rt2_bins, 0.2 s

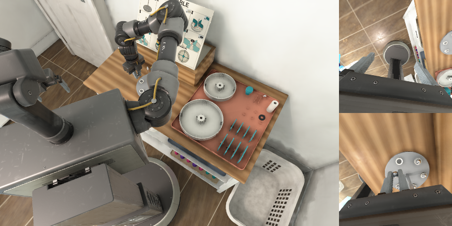R 496 -256 102, -2 0 -100, 44 -90 -1, 15. L 371 110 312, 0 0 -100, 0 -100 0, 110. Base. Camera -242 -226 1003, 44 -11 -89, -35 -93 -6

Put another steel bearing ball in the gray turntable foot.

0 136 124 110 129 126 129 254 128 128 128 128 128 128 0 128 128 128
